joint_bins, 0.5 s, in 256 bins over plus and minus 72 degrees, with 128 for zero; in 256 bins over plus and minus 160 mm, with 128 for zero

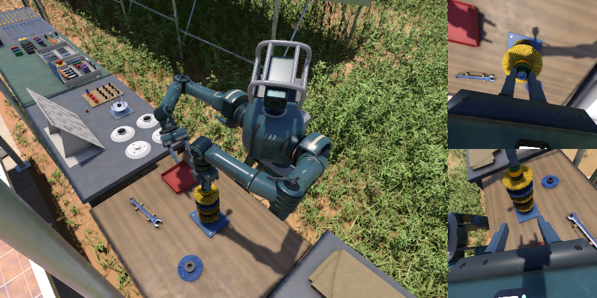R joints 113 81 -102 123 -48 58 -46, 374 -189 1025, 13 75 -65, 99 -17 0, 59. L joints 110 15 -87 92 -70 96 -102, 409 -4 1039, -1 -2 -100, 2 100 -2, 24. Torso joints 324. Base. Camera 748 479 1836, -47 -52 -72, -73 69 -2

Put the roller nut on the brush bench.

128 128 128 128 128 128 128 136 128 129 128 129 128 128 128 22 128 128 128 128
